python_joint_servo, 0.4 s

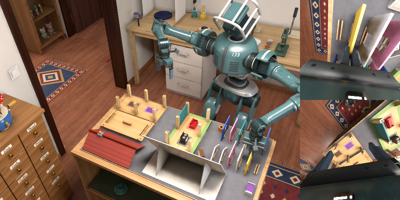R joints 123 58 -104 111 -69 97 -118, 400 -257 296, 0 1 -100, 17 98 1, 110. L joints 106 68 -123 94 -85 72 39, 450 409 92, 0 0 -100, 26 -97 0, 6. Torso joints 432. Base. Camera 1546 820 1419, -52 -56 -65, -69 72 -6
right.servo_j([2.144, 1.014, -1.815, 1.942, -1.200, 1.690, -2.051])
right.gripper.move(0.110)
left.servo_j([1.846, 1.179, -2.140, 1.648, -1.486, 1.250, 0.685])
left.gripper.move(0.006)
torso.move(0.432)
base.move(0.000, 0.000, 0.000)

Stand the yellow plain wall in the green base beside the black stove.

right.servo_j([2.144, 1.015, -1.815, 1.943, -1.200, 1.691, -2.051])
left.servo_j([1.859, 1.184, -2.133, 1.654, -1.484, 1.270, 0.685])
left.gripper.move(0.000)
